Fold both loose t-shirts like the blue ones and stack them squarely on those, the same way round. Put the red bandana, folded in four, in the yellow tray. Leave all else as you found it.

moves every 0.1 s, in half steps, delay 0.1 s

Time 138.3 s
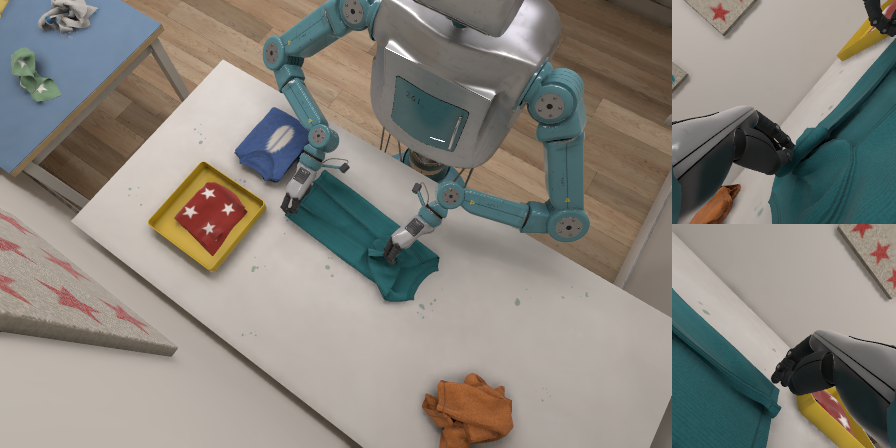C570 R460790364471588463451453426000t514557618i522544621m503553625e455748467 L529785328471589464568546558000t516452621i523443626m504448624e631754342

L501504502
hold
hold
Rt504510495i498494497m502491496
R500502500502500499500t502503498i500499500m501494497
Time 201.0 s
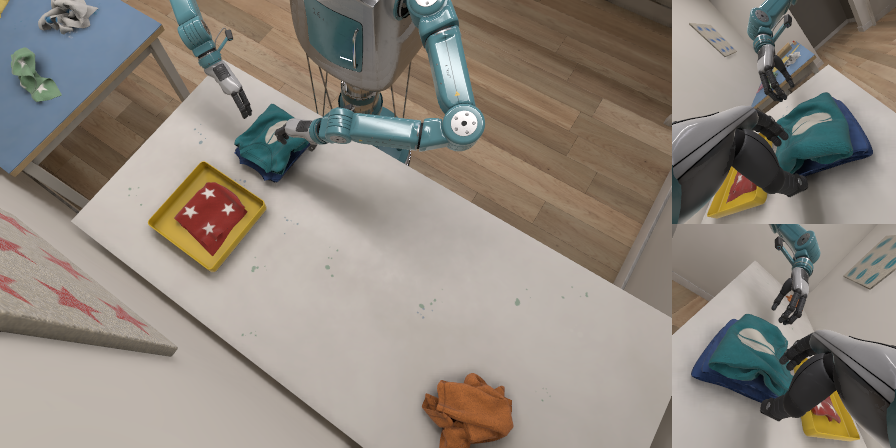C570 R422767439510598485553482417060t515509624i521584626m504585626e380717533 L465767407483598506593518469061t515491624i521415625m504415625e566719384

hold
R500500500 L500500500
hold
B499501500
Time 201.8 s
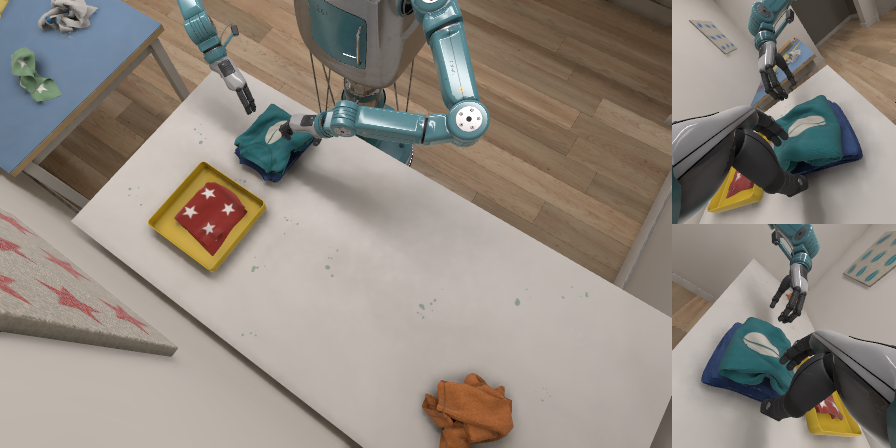C570 R428767447510598485552482417060t515509624i521584626m504585626e386717540 L471767414484599505594517469061t515491624i521415625m504415625e571719391

B467500500
B483500500
hold
hold
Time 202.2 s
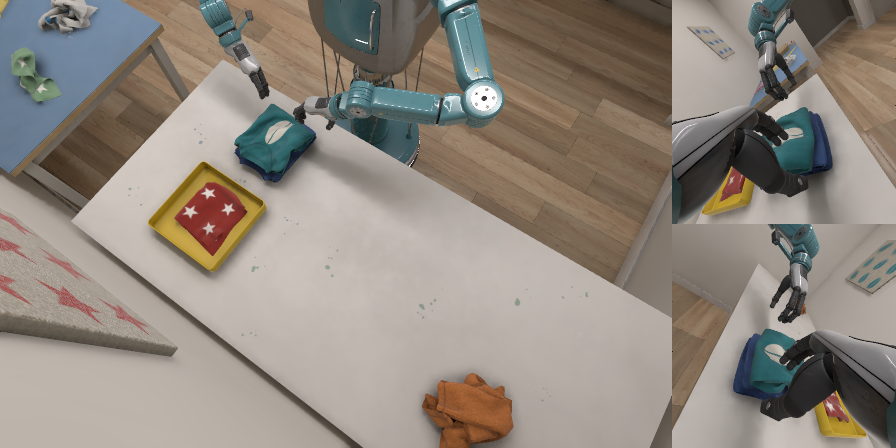C570 R434767454510598485552482417060t515509624i521584626m504585626e391717548 L477767422483598505594517469061t516491624i521415625m504415625e577719399

hold
hold
hold
hold
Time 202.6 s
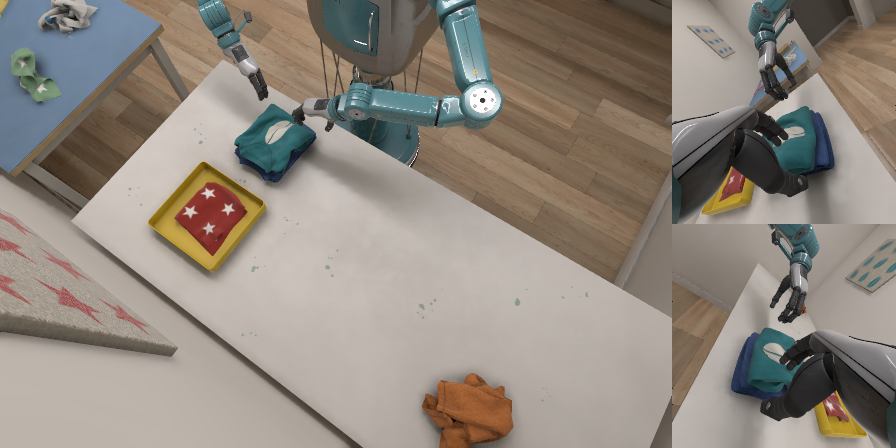C570 R433767454510598485552482417060t515509624i521584626m504585626e391717547 L476767421484599505594517469061t516491624i521415625m504415625e577719398

R502500499500504500500m500499500 L499500498500496500500t500499500i500501500m500501500
R503500498500508500500t500501500i500499500 L497500500500492500500t500498500i500502500m500502500
R505500496500512500500t500505500i500498500m500498500 L496500501500488500500t500495500i500503500
R506502495500514500500t500502500i500499500 L493502500501486502500t500498500i500502500m500502500
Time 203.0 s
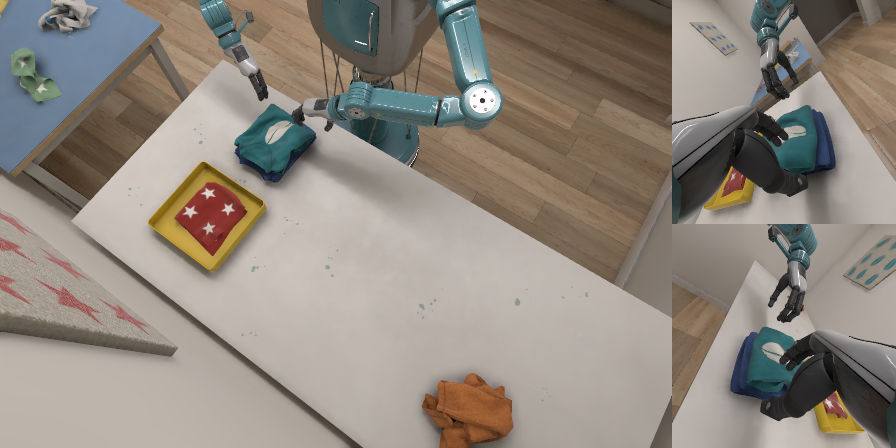C570 R434767453509598485548482414058t515510624i521584626m504584626e391717547 L476767421483599504595517474057t516489624i521417625m504417625e577719399

R510502493497518500500t500504500i500498500m500498500 L493502500500482503500t500496500i500502500
R512502493497522500500t501508499i500494499m500496499 L493502500500478503500t500491499i500506499m500504499
R512504493498526501500t500501500i500499500m500499500 L490504500498474501500t500498500i500502500m500501500
R511504491498526501500t500506500i500496500m500496500 L490506500500474500500t500493500i500505500m500504500
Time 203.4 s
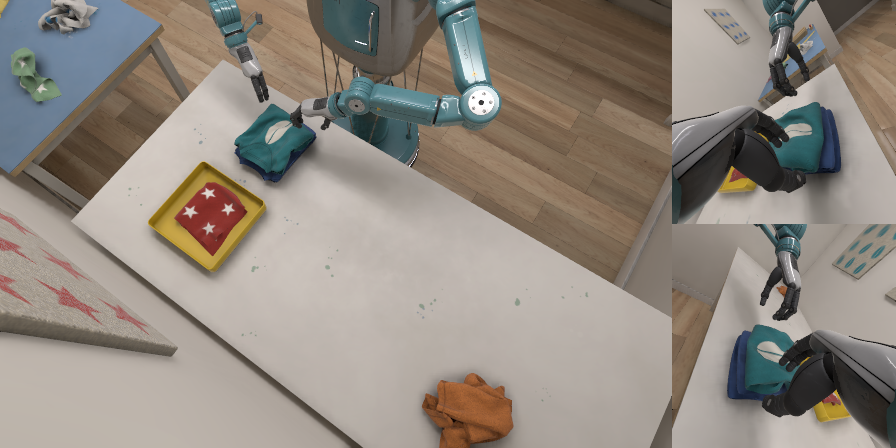C570 R436768452506598482534481408048t516517624i521579625m504580625e392720547 L474768421482598501598518490047t516483624i521422625m504420625e576722399

R510506493497526500500t500498500i500500501m500499500 L490506500500474503500t499503500i500499500m500501500
R510508493497526500500t500499500i500498500m500498500 L491508502500474503500t499502500i500501500m500502500
R511510494499526498500 L490508503500474503500i500499500
R510508493498526501500 L490510503500474503500t500499500i500501500m500502500
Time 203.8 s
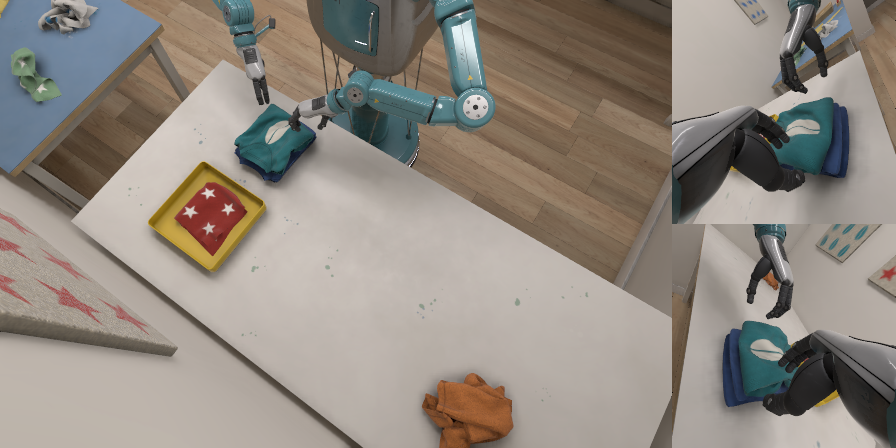C570 R438769450503598480515480403048t515516624i521578626m504579625e394726545 L472769421480598498598520508048t515484624i521422625m504421625e574728401

R510510493498526501500t500505500i500496500m500499500 L491512502500474503500t500495500i500503500m500501500
R510512493497526500500t500502500i500498500m500498500 L492512503501474502500t500498500i500502500m500502500
R508514494497526500500t500504500i500497500 L494512505498474501500t500496500i500502500
R509514496498526501500t500509499i500494499m500495499 L494514505498474501500t501491499i500506500m500504500
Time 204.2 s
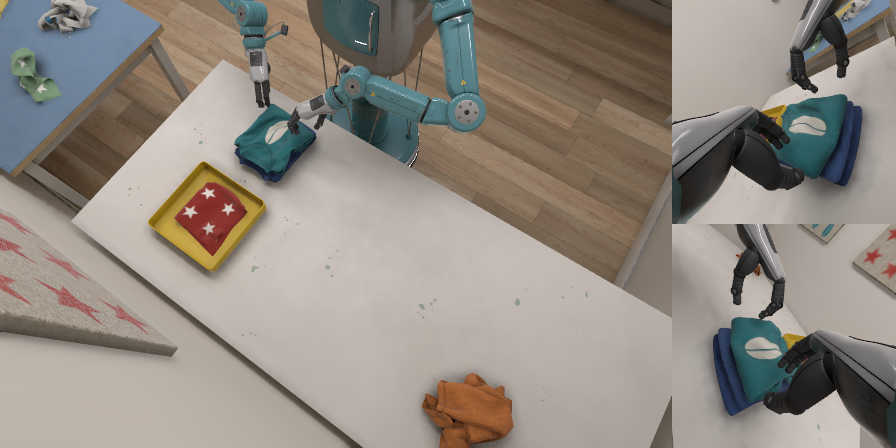C570 R440772449499598478496478402043t515518624i521576626m504577625e397733542 L470772422480598494594521527043t515481624i521424625m504423625e571735404

R511514494498526501500t500501500i500498500m500499500e517530477 L494516505500474503500t500499500i500501500m500501500e478528514
R508516494497526500500t500505499i500496499m500497499 L494518505500474503500t500495499i500504499m500503499
R506522495497522500500t500496500i500502500m500500501 L494522505498476501500t499504500i500498500m500501500
R508528497498520501500 L494528505498480501500i500499500
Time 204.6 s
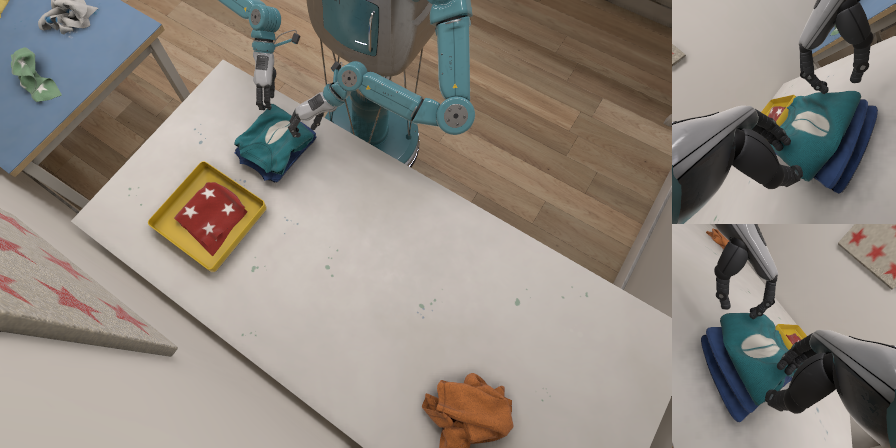C570 R441775447495597477479477405035t515523624i521571625m504574625e401740538 L469775422480597490587523544034t515477624i521428625m504426625e567741408

R506534498498518501500 L495534504498482501500
R505536496497516502500t500499501m500499500 L498536504498484504500
R503534498497512502500 L498534504498488504500
R503528498498510501500 L498528504498490501500
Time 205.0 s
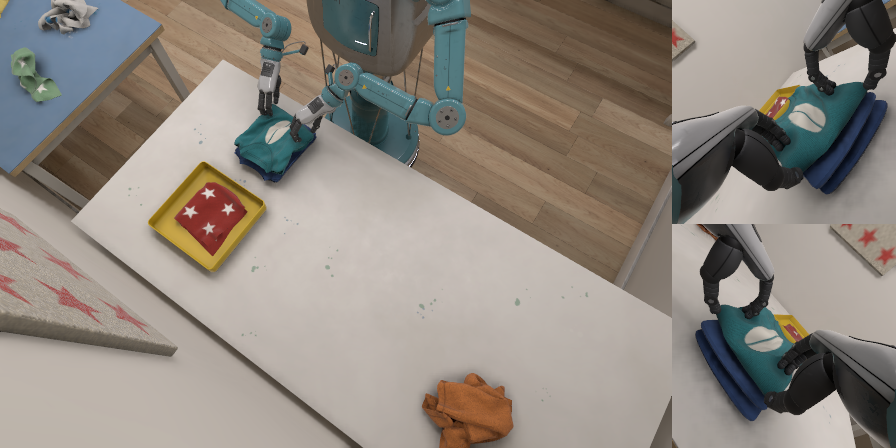C570 R442782447491597476468475409039t515520624i521574625m504574626e406747537 L468782423479597486581525554039t515480624i521426625m504426625e565748412

R502522499498508501500 L497522502498492501500
R503516500498506501500 L498518501500494500500
R500510500 L500514500
Lt501501501
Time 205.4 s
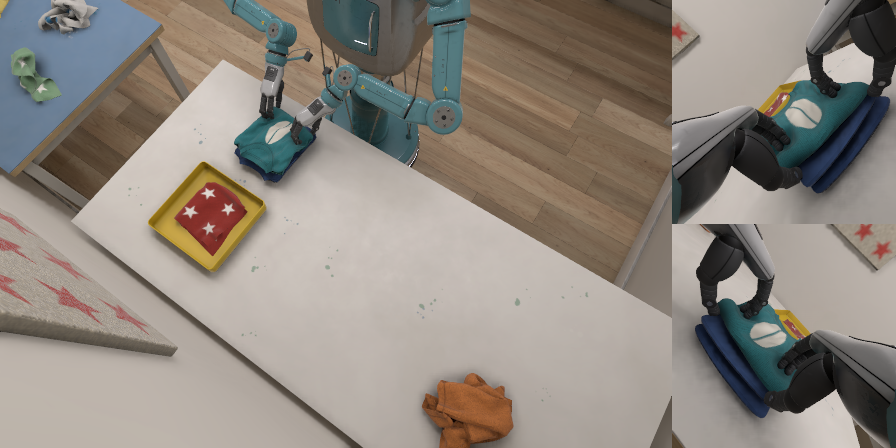C570 R442786447490596476464474410039t515520625i521574625m504574626e409749537 L467785423479597485578526557038t514479624i521426625m504426625e564750414

hold
Lt501502501
Ri500500501 Lt501501500i500499500
R500498500 L500502500i500501500
R500494500t500503499i500498500m500497499 L500500500t501499500i500502500m500503500
R499494498497500500500t500505499i500497499 L499498498497500502500t501499500i500501500m500501500
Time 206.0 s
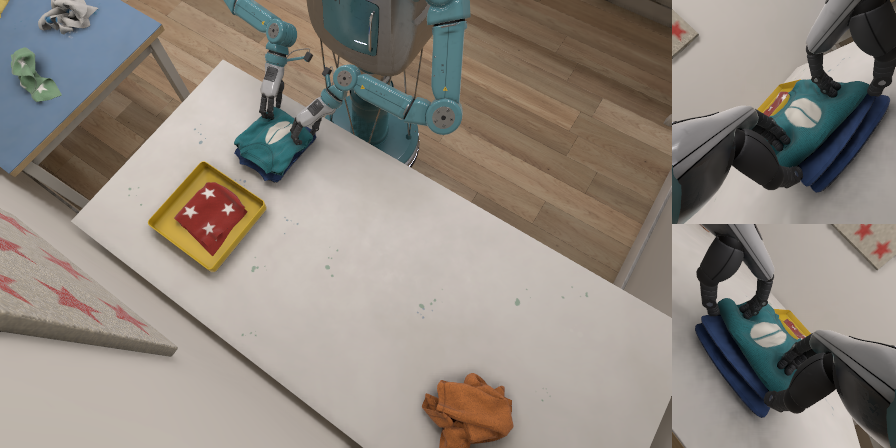C570 R442785447490597476464474410038t515520625i521573626m504573625e409749537 L467785423479597485578525557037t515479624i521426625m504426625e564750414

R498498497492500503500t500511498i500493499m500496499 L499498498495500506500t501494500i500503500m500502500
R499500496491500504500t501515497i500491498m500495499 L499500498494500509500t501488498i500507499m500503499
R499500496491500504500t501514497i500492498 L498502497494500509500t501485497i500509499m500505499
R499500496490500503500t501510498i500493498m500495499 L496502498493500508500t501487497i500509498m500506499
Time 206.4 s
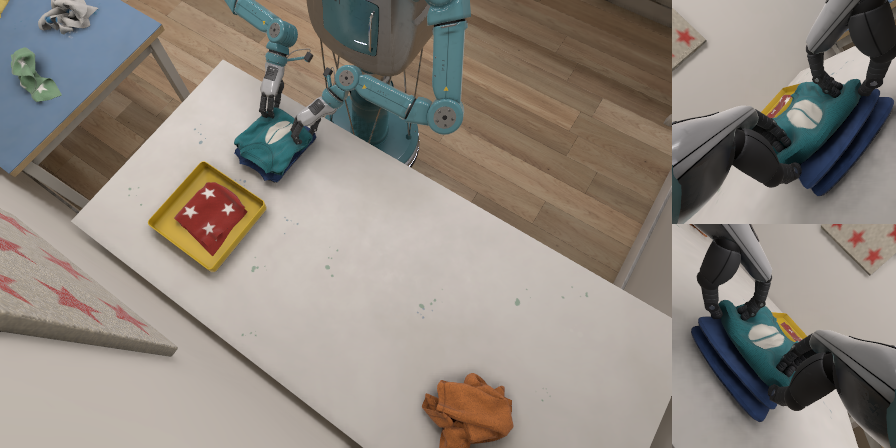C570 R442785446487595470465468412017t516534622i521565624m504568624e409750538 L467785423474595481576532556022t516469623i521432624m504430624e566751415

R498502497490500503500t500506498i500495499m500495499 L496502498493502508500t500491498i500507499m500505499e506500501
R499502498491500504500t500505499i500495499 L496502498493502508500t500494499i500506499m500505500
R500502497491500504500t500505499m500496500 L498502497494500509500t500495499
R499502496490500503500t500505499i500496500 L498502497494500509500t500495499i499505499m500504500
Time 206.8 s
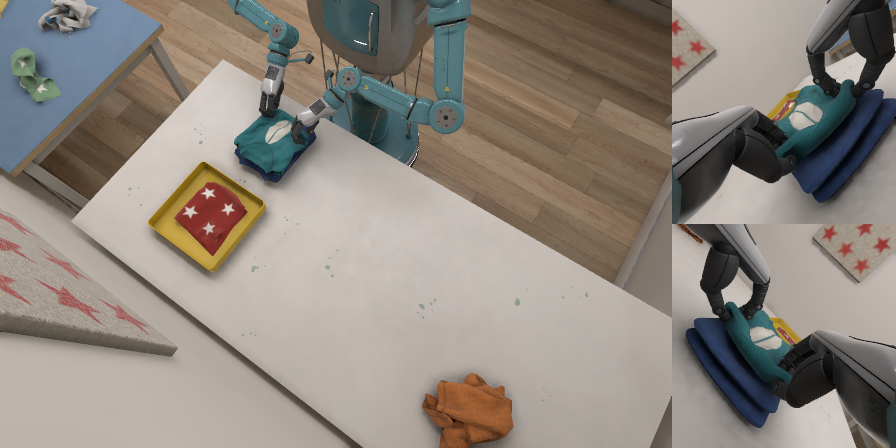C570 R442785445485592463466460415011t517538621i521562623m504565624e410751540 L466785422468592477574539554010t517462621i521438624m504435624e567751416

R498504497490500503500t500506499i500495500m500496500 L498502497493500508500t500494499i499506499m500504499
R498504497491500504500i499494499m500496499e499500506 L498504497493500508500m500504499
R498504497492500503500t500507498m500496499 L497504500495500506500t500494498i500506498m500504499
Rt500508498i500494498m500495499 L499504498496500505500t500493498i500507498m500504499
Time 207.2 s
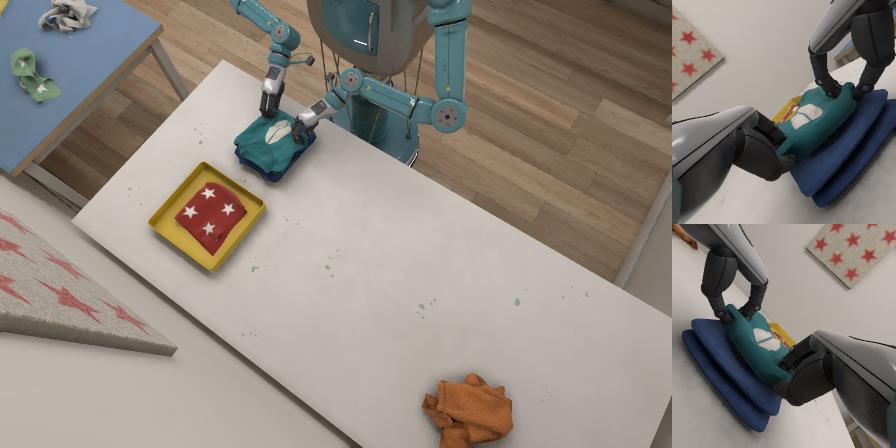C570 R441785444483589457467454418008t517538622i521560624m504562624e411751542 L465785422463589473572546552007t517460622i520439624m504438624e568753418

R499502498498500501500i500494498 L499502498
hold
Rt500509497i500493498 Lm500504499
Li500507498
Rm500496498 Lt500492497
Ri499493498
hold
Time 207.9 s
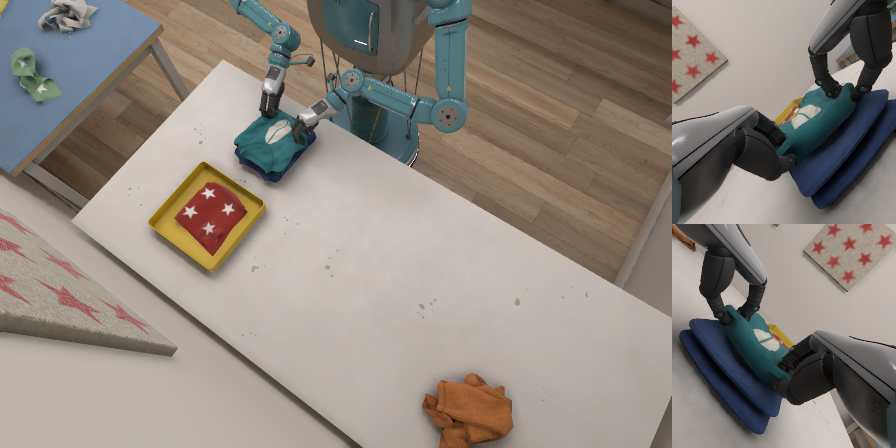C570 R441785444482588457467453418007t517538623i521559624m504561624e411752542 L465785422462588472571547552005t517460622i521440624m504439624e569753418

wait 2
R500502500m501496499 L501502502
R500500503 L501500504
R502500506 L504500509
R502500506 L505500514
R503500508 L507500515
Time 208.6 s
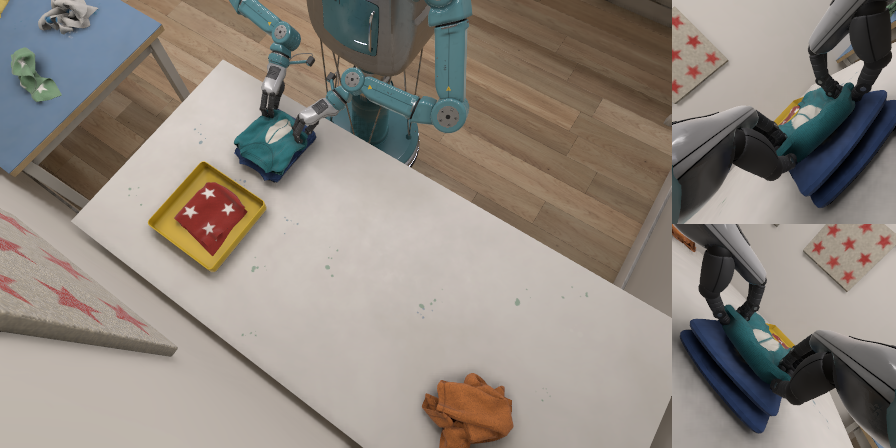C570 R442785445482588457467453418007t517538623i521559624m505561625e411752543 L466785423462588472571547552005t517460622i521440624m504439624e569754419

R503498508 L507498515
R503498508 L507498512
R503498508t500510497 L507498512
R503500508i500493498 L506498511
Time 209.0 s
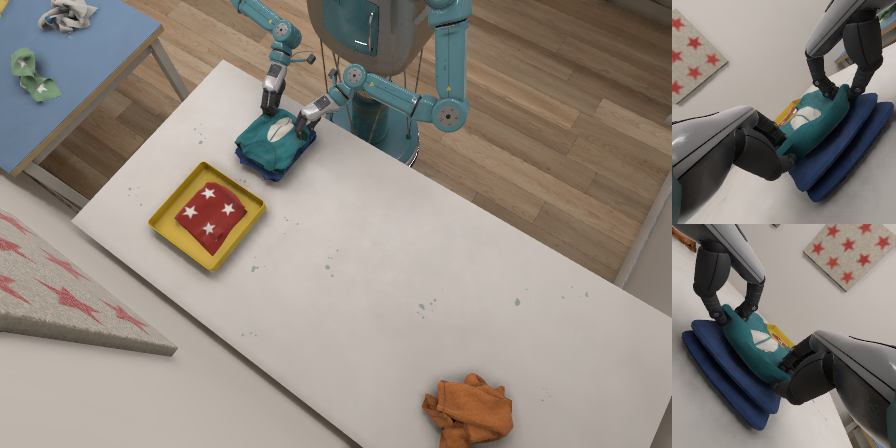C570 R442784446482588457467453418007t516538623i521559624m505561625e411752544 L467784426462588472572547552005t517460622i521440624m504439624e570754420

R502500506m500495499 L504500509
L502500506
Rm500494498
Ri500492498
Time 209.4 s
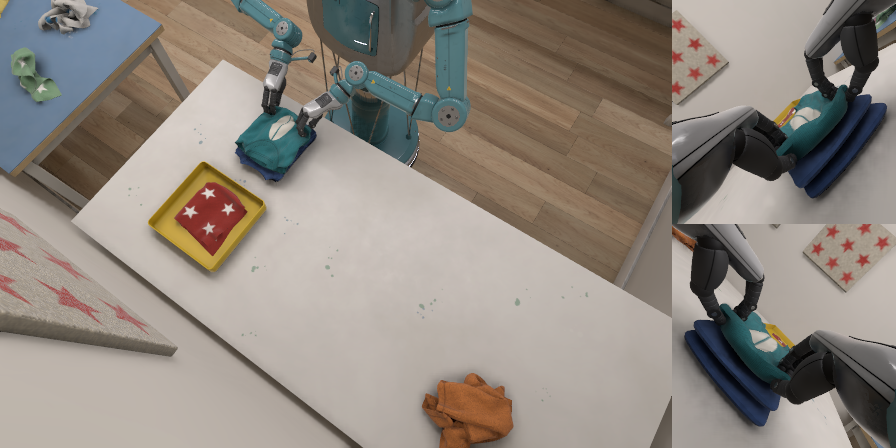C570 R443784447482588457467453418007t516538623i521559625m504561625e411752544 L468784427462588472572547552005t517460622i521440624m504439624e570755420

Rt500511497 Li500507498
Rt500511496
Ri499492497m500494498 Lm500504499
Rt500512496i499491497 L499500498
R498500501
Li499507498
Rm500494498
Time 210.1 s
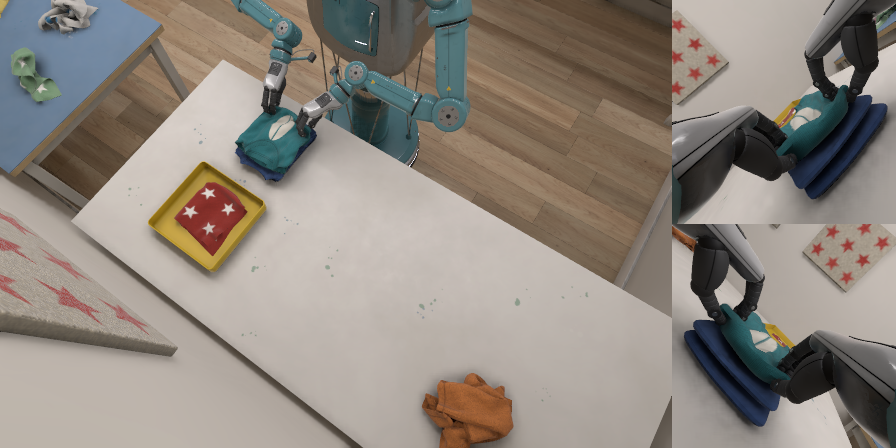C570 R442784447482588457467453418006t516538623i521558625m504560625e411752544 L468784427462588472572547552005t517460622i521440625m504440625e570755420

R499500498
Lt500491497i500508497
R500500500
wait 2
R498502497 L498502497m501504498
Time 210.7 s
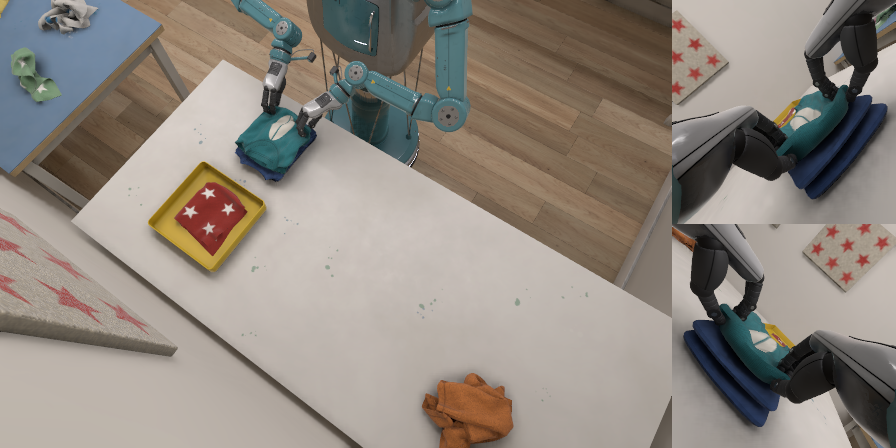C570 R442784447482588457467453418006t516538623i521558625m504560626e411752544 L468784427462588472572547552005t517460622i521441624m504440625e570755420

R496502495 L496502495e494496495
R496502495 L494502495e492496493
R496502495502500499500 L496504495502500499500t500492498i500507498m500504499
R497502500503500498500t500506498i500495498m500497498 L499502498502500496500t499497499i500504499m500502499
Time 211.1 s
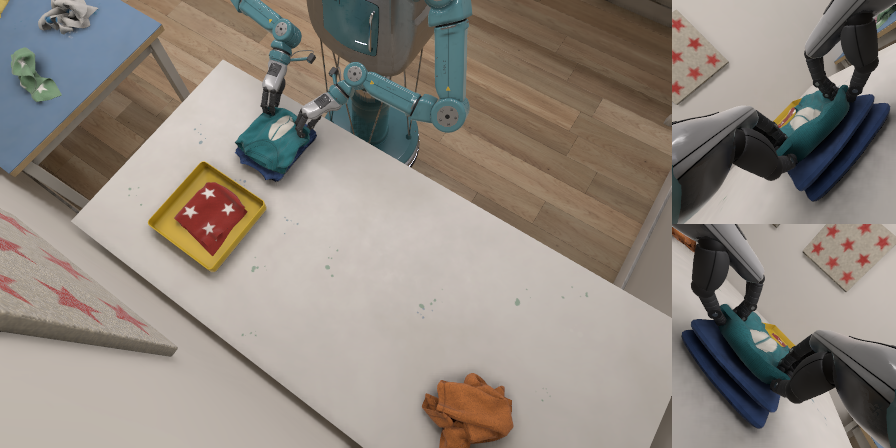C570 R442784446482589457467453418006t516538623i521558625m504560626e411751544 L467785426462588473572547552005t517460622i521441624m505440624e569754419

R500500503506500498500t499497500i500502500m500502499 L503498500504500495500t498506501i500498500m500497500
R501498504508500497500t499491501i500506501m500505500 L504498502505500494500t498510502i500495501m500495501
R502498503508500497500m500503500 L504500502505500494500t498511502i500494501m500495501
R502498503508500497500t499490500i500508500m500506500 L502498503505500494500t499510501i500493501m500494501
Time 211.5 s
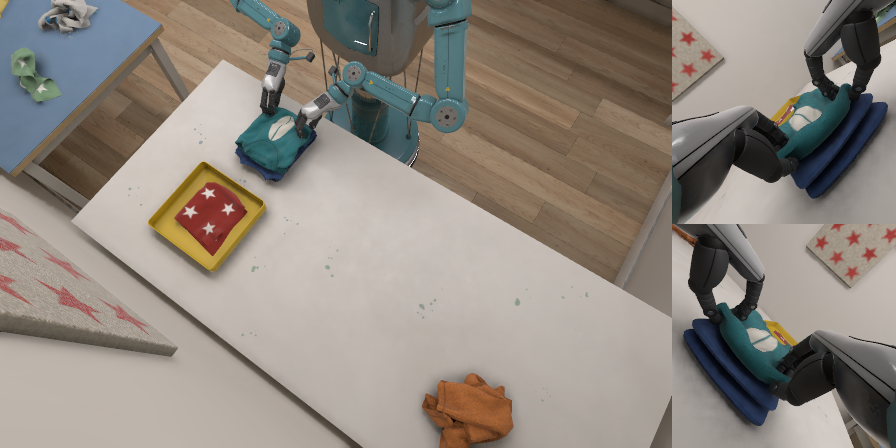C570 R442784447484591461466458416016t515532624i521563626m504564625e410751543 L468784427466591475573542553017t515468624i521436625m504436625e568754418

R501500504508500497500i500504500m500503500 L502498503505500494500t499509501m500496500
R501498504508500497500t500490500i500505500m500505500 L504500502505500494500t500510500i500496500m500496500
R501498504508500497500 L504500502505500494500
R504498505508500497500i500505500m500505500 L504500502504500492500t500510500i500496500m500496500
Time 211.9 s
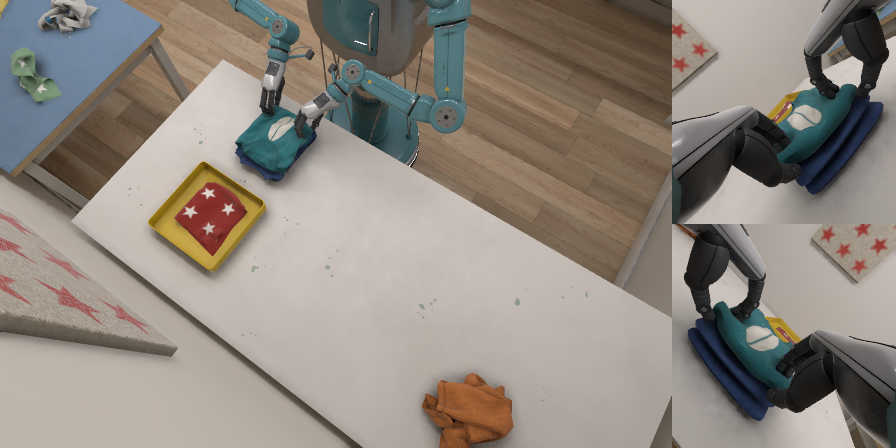C570 R442784448486593466465464414032t515522624i521569626m504569625e409750542 L469784427470593479575536555030t515476624i521431626m504431625e567753417

R504500505508500497500m500504500 L502500503504500492500
R502500503508500497500t500498500i500505500m500505500 L502498503505500494500t500504500i500495500m500495500
R501500504508500497500t500498500i500504500m500504500 L504498502505500494500t501500500i500496500m500496500
R501498504508500497500t500496500i500505500m500504500 L504498502505500494500t501500500i500495500m500495500
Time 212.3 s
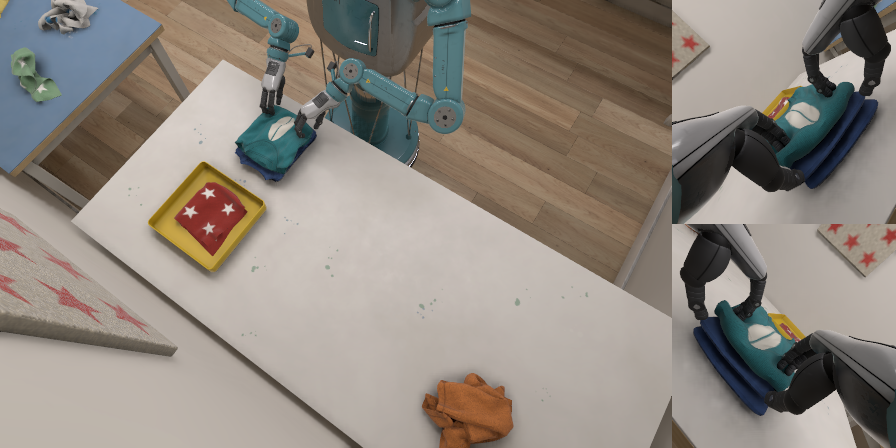C570 R443784450489595472464469412040t515519624i521574626m504574625e409750541 L470784428475595482577530556042t515483624i521426626m504426625e566752417

R501490504506500498500m500503500 L504490502504500495500t500501500i500496500m500496500
R498468507504498499500t500496500i500504500m500504500 L507468500t500503500i500496500m500496500
R494452509503494500500e478472497 L510452497502506499500e500476477
R492456509503486500500 L511458494500516497500
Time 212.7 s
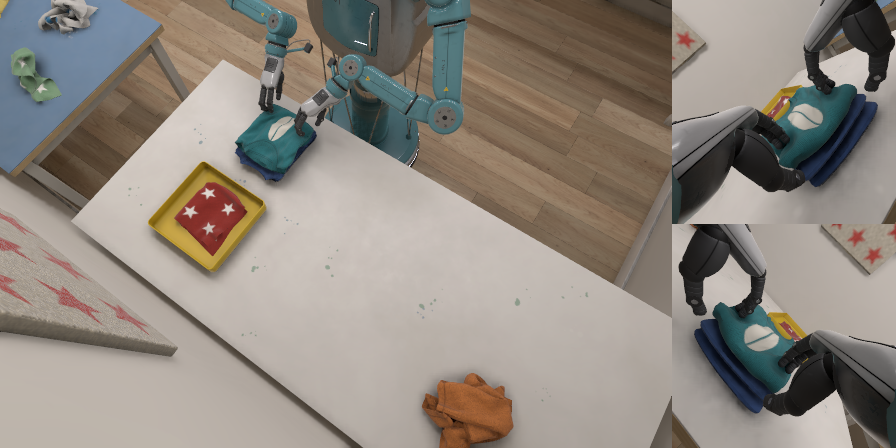C570 R443778451490596474466473410049t515515624i521579626m504579625e406746540 L471778428477596484579527555049t515485624i521421626m504421625e566750414

R490470507504478499500 L510468490502522496500
R488476507504476499500 L510474490502524496500
R485476507504474499500 L509476488502524496500
R484480505504474499500 L507480487502526496500
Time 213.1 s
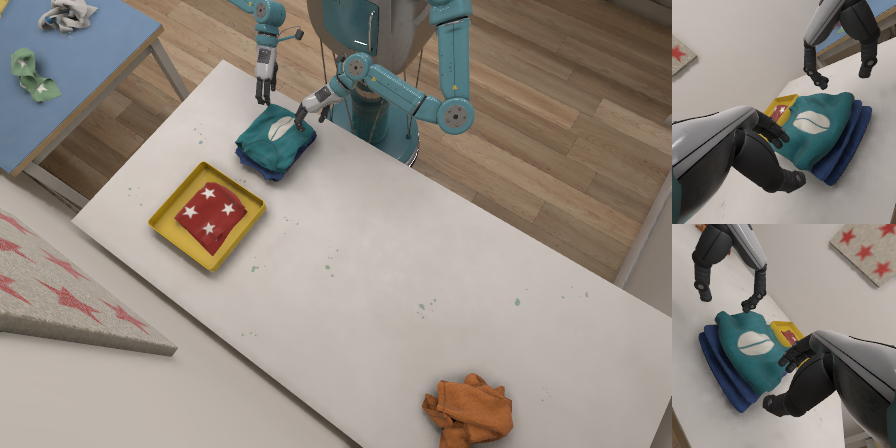C570 R440772453494597476482476405050t515515624i521579626m504579625e400738544 L473772426478597489588525541050t515486624i521421626m504421625e571742408

R484482505504474499500 L508482484502526496500
R482484503504476499500 L509484483502526496500
R482486503504476499500 L508486484500524497500
R481488502504474499500 L507488482500524497500
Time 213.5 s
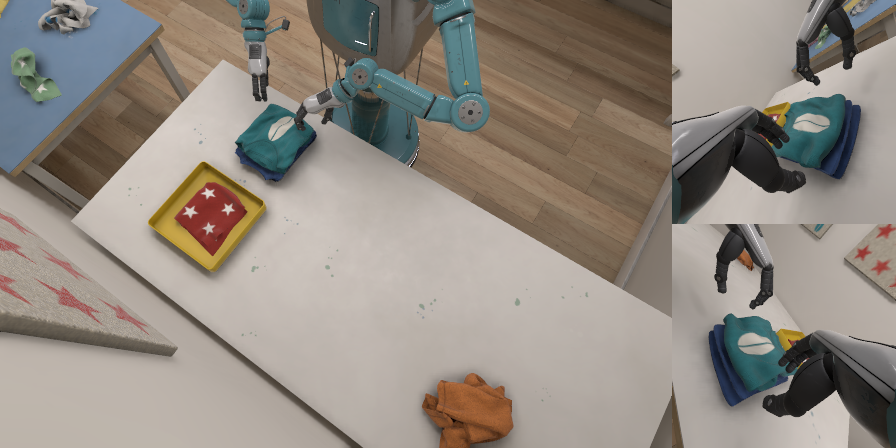C570 R437769454499598479500479402050t515515624i521579626m504579625e395729548 L475769423479598493595522524050t515486624i521421626m504421625e576733404

R478490501504474499500 L507490480502526496500
R476490501504476499500 L507492477502526496500
R476492501503476500500 L505494476502524496500
R476496498502478499500 L505496476502522496500
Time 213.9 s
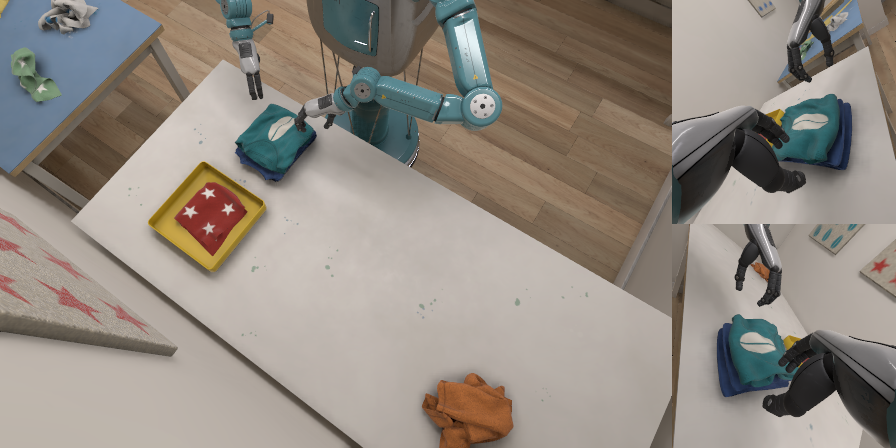C570 R432767454502598481518481403050t515515624i521579626m504579625e393721551 L477767419481598498598519506050t515486624i521421626m504421625e580726401

R478498497503480498500 L503496478500520497500
R483498498503486500500 L502498483502514499500
R489498499503490500500 L501498489502510499500
L501500494
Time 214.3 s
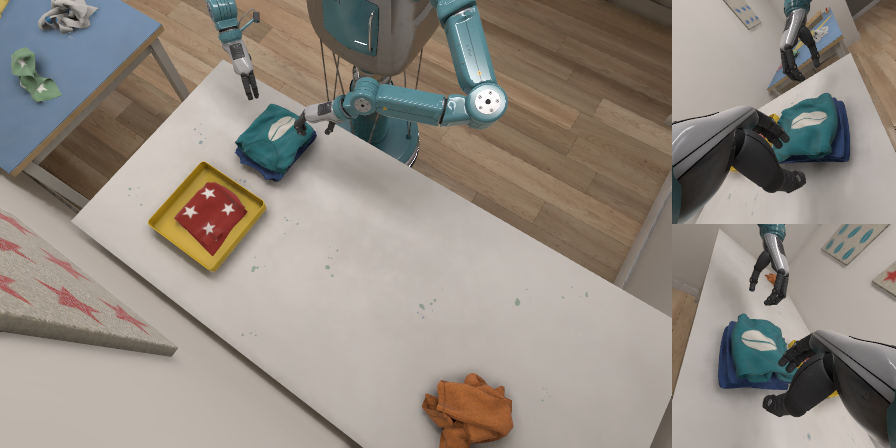C570 R429766454505599484529483406050t515515624i521579626m504579625e392718551 L477766415483598501598517495050t515486624i521421626m504421625e581722400

hold
hold
R505502496500504500500t500499500 L494500502500496500500
R510502490502510499500t500498500i500502500m500502500e499502486 L488500507500490497500t500502500i500498500m500498500e484502495
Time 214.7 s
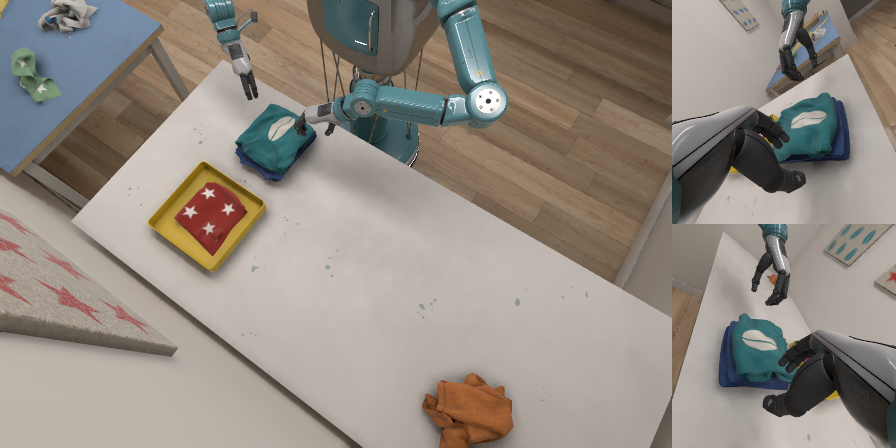C570 R429766453505599484528483406050t515515624i521579626m504579625e392718550 L477766415483598501598517496050t515486624i521421626m504421625e580722400

R514500482503514500500 L480500507502484496500
R516500478506518501500t500498500i500502500m500502500 L476500508502480496500
R518502474506524501500t500498500i500502500m500502500 L473504511501476494500t500502500i500498500m500498500
R519504473507528500500t500497500i500502500m500502500 L471504512501474494500t500502500i500498500m500498500
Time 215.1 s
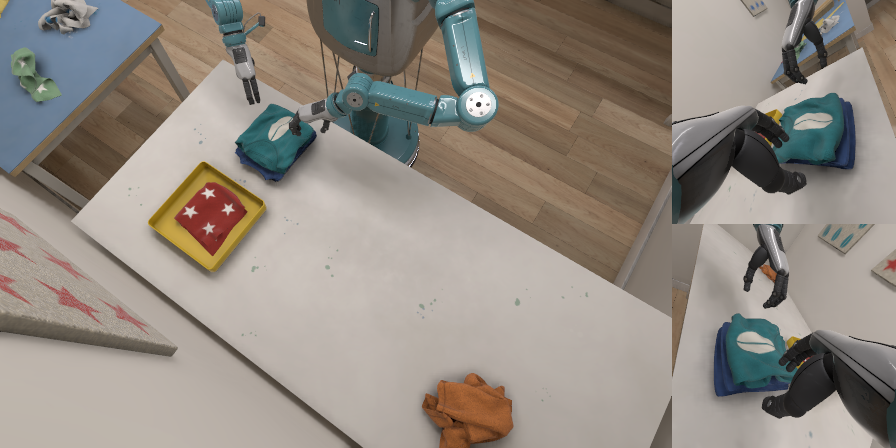C570 R432767449503599487515486402054t515512624i521582626m504582625e392721543 L472767417486599500599514510054t515488624i521419626m504419625e573725399

R519504473507530500500t500497500i500503500m500503500 L470504510502472493500t500503500i500497500m500497500
R516504475506530501500 L473504508502470493500
R514506479506528501500t501497500i500503500m500503500 L478506507502470493500t500503500i500497500m500497500
R512508483507528500500 L482508506501472494500
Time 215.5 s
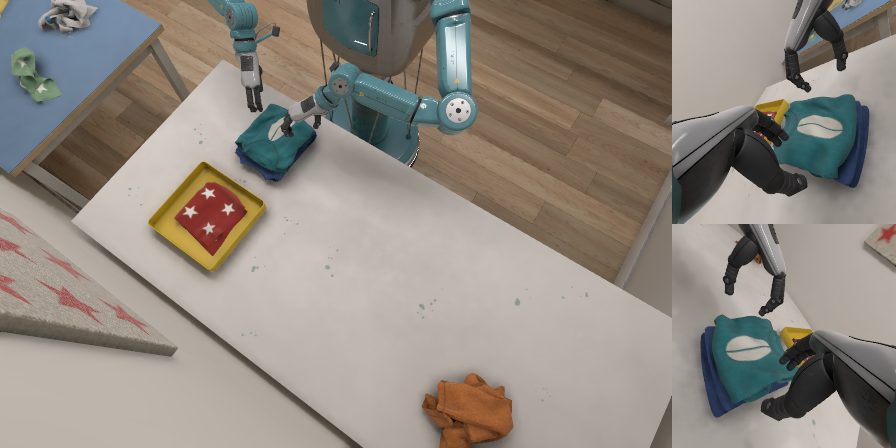C570 R435768444501600491494491401060t515509624i521585626m504585625e395726533 L467768419491600500595508531060t515491624i521416626m504416625e562729400

R509510486507528500500t500497500i500503500m500503500 L484512505500472493500t500504500i500497500m500497500
R507512487507528500500 L487514503501472492500t500502500
R504514489507528500500t500497500i500503500m500503500 L488514501502472493500t500503500i500497500m500497500
R504514492506526501500 L493514500502474493500
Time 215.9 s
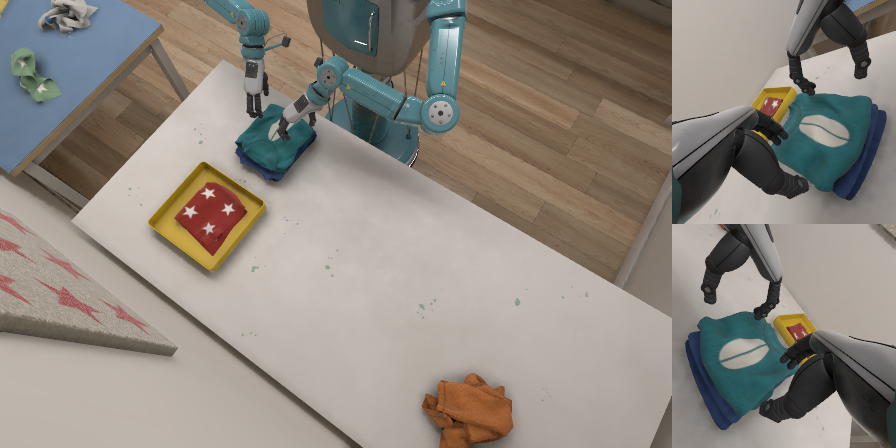C570 R437770441501600497473497404066t515507624i521588626m504588625e398730524 L464770419497600500587503550066t515494624i521413626m504413625e554733402

R504514495506524501500t500497500i500503500m500503500 L496514501501476494500t500503500i500497500m500497500
R500516497506522501500 L497514500501480494500
R499524498503518500500 L499522498500484497500
R497530500500512500500 L500530497500486500500e496510508
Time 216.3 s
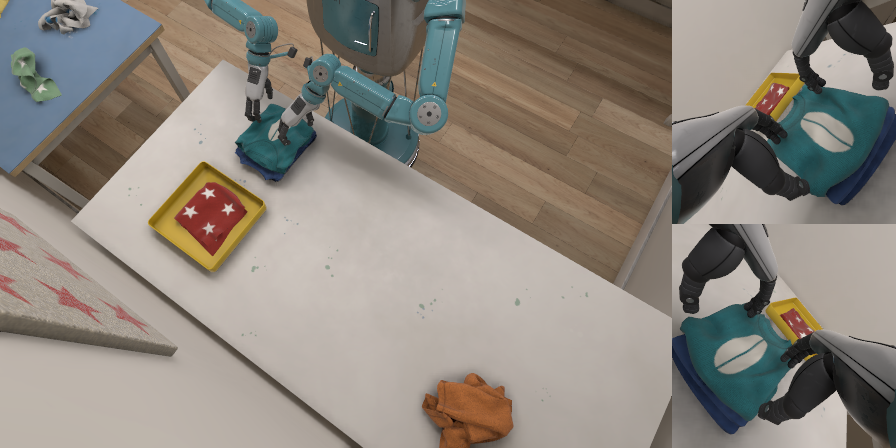C570 R437774441500600500458500409071t515504624i521590626m504590625e401734520 L463774419500600500578500563071t515496624i521410626m504410625e549736404

R497534502500510500500 L502536499500490500500
R497532502500508500500 L502534499500492500500
R498528501500506500500 L503528498500494500500
R497520500e502504499 L502518499500496500500
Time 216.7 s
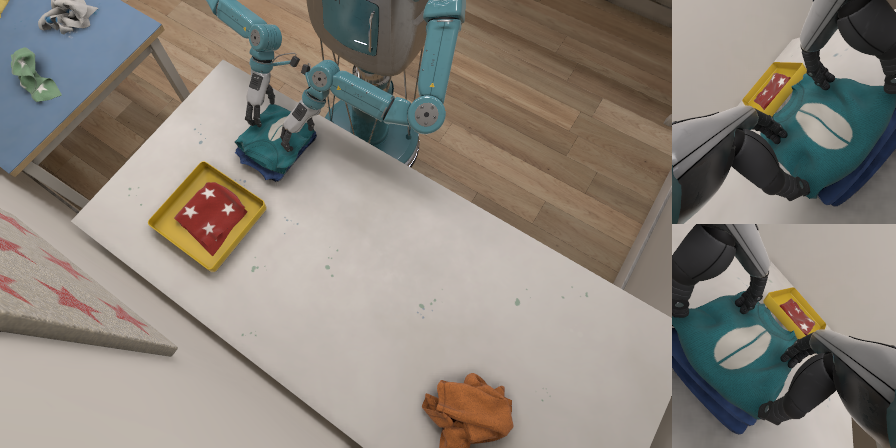C570 R436781441500600500452500412072t515504624i521590626m504590625e403737521 L464781419500600500574500568071t515496624i521410626m504410625e550738406

R498512501e499498498 L502510499
hold
hold
Li500500499
L500502500
